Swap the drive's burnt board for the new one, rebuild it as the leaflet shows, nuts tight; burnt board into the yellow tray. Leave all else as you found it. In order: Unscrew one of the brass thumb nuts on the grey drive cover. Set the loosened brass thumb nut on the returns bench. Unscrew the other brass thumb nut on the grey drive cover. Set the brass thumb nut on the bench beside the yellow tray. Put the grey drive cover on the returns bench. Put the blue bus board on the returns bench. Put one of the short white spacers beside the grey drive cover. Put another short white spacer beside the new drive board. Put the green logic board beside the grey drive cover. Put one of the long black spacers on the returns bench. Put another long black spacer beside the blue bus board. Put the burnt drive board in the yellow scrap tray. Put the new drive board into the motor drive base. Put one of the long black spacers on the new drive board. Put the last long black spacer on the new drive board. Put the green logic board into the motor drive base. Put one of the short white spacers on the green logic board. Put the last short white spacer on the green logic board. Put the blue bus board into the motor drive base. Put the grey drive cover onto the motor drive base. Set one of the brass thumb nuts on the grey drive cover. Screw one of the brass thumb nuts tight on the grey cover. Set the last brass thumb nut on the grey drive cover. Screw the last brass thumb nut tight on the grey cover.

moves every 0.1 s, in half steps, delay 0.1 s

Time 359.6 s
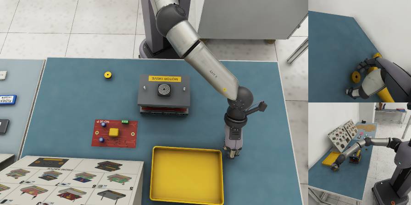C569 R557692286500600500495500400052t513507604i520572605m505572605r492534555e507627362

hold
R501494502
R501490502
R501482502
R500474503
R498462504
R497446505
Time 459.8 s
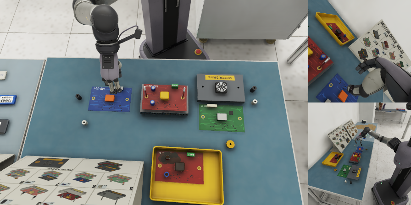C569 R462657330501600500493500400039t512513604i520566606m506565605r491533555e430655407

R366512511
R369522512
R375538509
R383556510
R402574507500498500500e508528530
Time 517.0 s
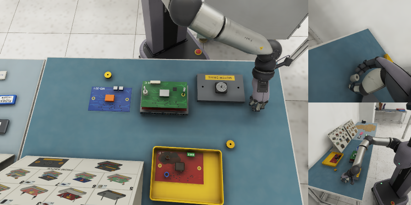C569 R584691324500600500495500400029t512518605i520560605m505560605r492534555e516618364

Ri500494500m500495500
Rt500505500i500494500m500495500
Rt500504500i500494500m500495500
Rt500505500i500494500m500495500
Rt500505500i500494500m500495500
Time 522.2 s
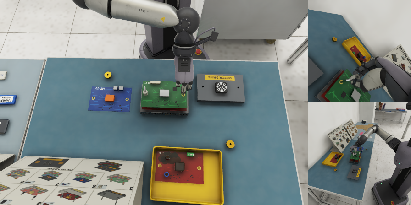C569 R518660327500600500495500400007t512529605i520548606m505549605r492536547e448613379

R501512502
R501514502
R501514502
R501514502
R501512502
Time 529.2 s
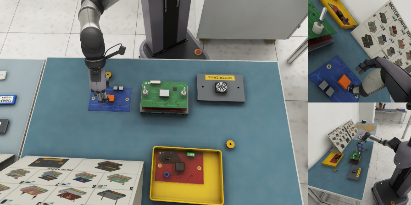C569 R449681331500600500495500400039t513513605i519565606m505565605r492534556e432666421

hold
hold
hold
hold
R501510502
R503522503
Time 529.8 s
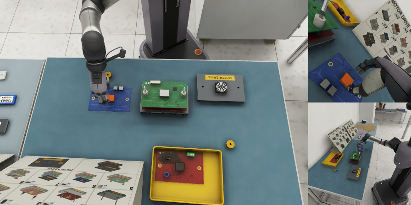C569 R449683331500600500495500400039t513513605i519565606m505565605r492534556e432667422

R501536502
R503542500
R503538500e506514510
R501528502
hold
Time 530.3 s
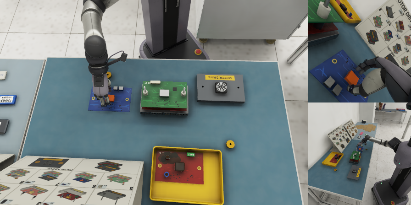C569 R449690331500600500495500400039t513513605i519565606m505565605r492534556e433668424

R503506500
R503502500
hold
hold
Rt500505500i501495500m501496500
Rt500506500i501494500m501495500
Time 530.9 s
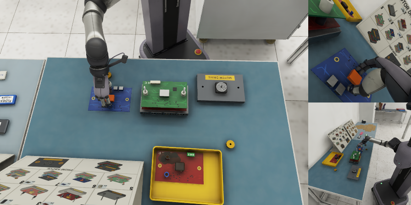C569 R449692331500600500495500400039t513513605i519565606m505565605r492534556e434669424

hold
Rt500505499i500493499m500495500
Rt500505499i500493499m500495500
Rt500505500i500494500m500495500
Rt500499500i499500500m500495500
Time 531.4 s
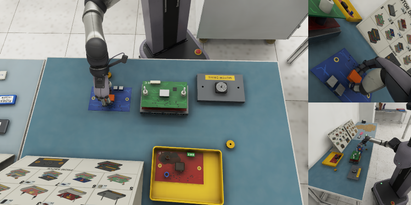C569 R449692331500600500495500400024t513520604i520557605m506558605r492534556e434669424

Rt500501500i499499500m500499500
Rt501509498i499496499m499497499r500500499
Rt502518495i499491498m499494497r500500497
Rt502522493i499490497m499491496
hold
Rt502521493i499488496m500490496r500500498
Rr500500498
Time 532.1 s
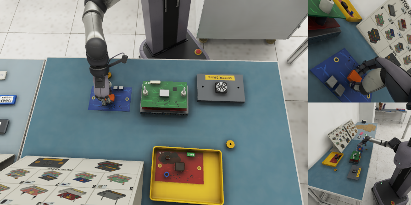C569 R449692331500600500495500400020t513522604i520555605m505555605r492534553e434669424

Rr500500498
Rr500500498
hold
R502490499r500500498
R502480499
R501460502
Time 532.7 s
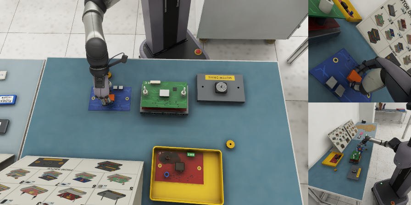C569 R449691331500600500495500400020t513522604i521555605m506555605r492534549e434669424

R503440500r500501499
R504414502e492480473
R510394499e490472461
R523382499e489466451
R541380498r500501499
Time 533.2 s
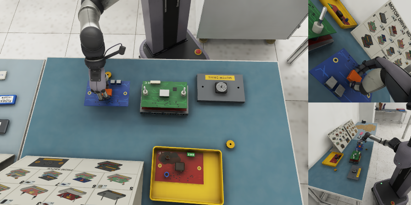C569 R449676331500600500495500400020t513522604i521555605m506555605r492535548e432666420

R564390497
R587408496
R605432492
R618454492
R628474491
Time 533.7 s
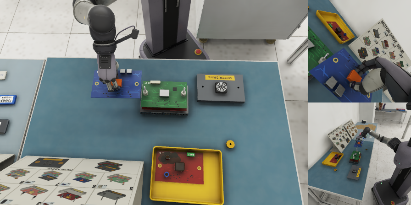C569 R464657330500600500495500400020t513522604i521555605m506555605r492535547e430654408

R631486491
R632494493
R629500493
R617506493
R597512495
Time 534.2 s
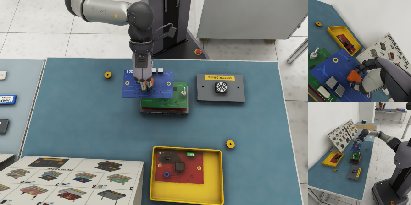C569 R493655328499600500495500400020t513522604i521555605m506555605r492535547e434633392

R565520498
R537522499
R515518502499498498500
hold
hold
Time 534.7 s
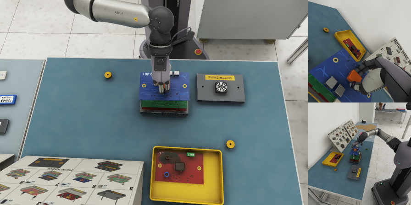C569 R501659328500600500495500400020t513522604i521555605m506555605r492535547e436627388

hold
hold
R502500499500502500500
R500504497500506500500
R500508497
R502510499
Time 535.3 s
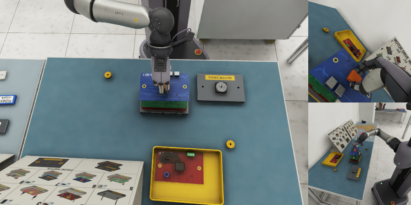C569 R501660327500600500494500400020t513522604i521555605m506555605r492535547e436627388

R501508502500502500500
R501508502
R501508502
R501508502
R501508502
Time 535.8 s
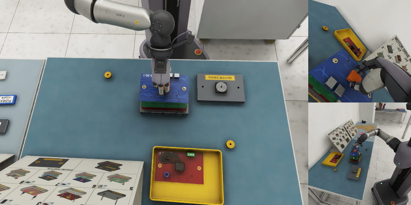C569 R501662327500600500492500400020t513522604i521555605m506555605r492535547e436628388

hold
hold
hold
hold
R503506500
R503516500t503521493i497488496r500501499
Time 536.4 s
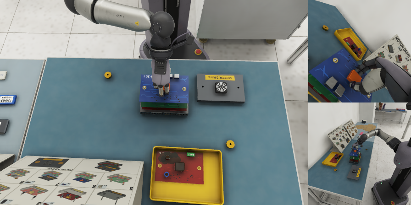C569 R501663327500600500492500400020t513522604i521555605m506555605r492535547e436628388

R501530502
R500538500
R500534500
R500524500
R501514502
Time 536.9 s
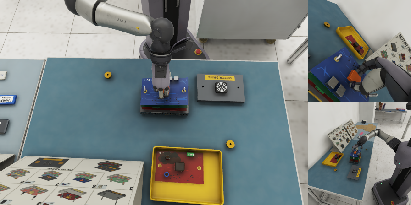C569 R501669327500600500492500400020t512522604i519554605m506555605r492536546e436629388

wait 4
Rt503517496i499492498m500493498
Rt501506499i500497499m500498499
Rt500499500i500501500m500501500
Rt500498500i500502500m500502500
Rt500497500i500503500m500503500
Rt500496500i500504500m500504500
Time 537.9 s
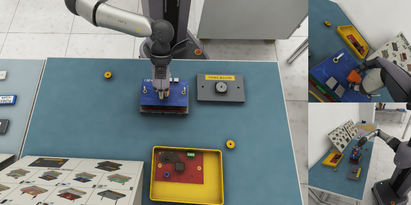C569 R501670327500600500492500400025t513519605i519557605m506557605r492536546e436630388

Rt500489500i500512500m500512500r500499504
Rt500488500i500514500m500513500r500497505
Rr500498506
Rr500499505
Rr500500504
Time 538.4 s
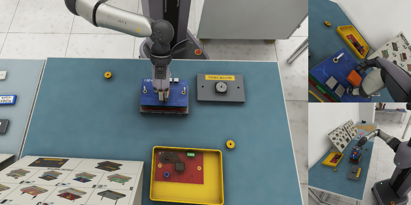C569 R501670327500600500492500400049t512508605i519570605m506570605r492534551e436630388

hold
hold
Rr500500501
R503496500
R503486500
R501472502
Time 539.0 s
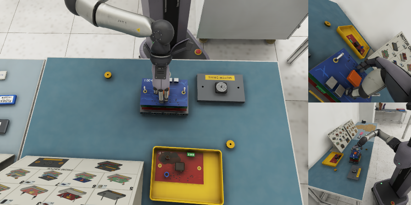C569 R501670327500600500492500400053t512506605i519572605m506571605r492534555e436629388

R501452502
R504438502
R520438504
R542448508
R577468515
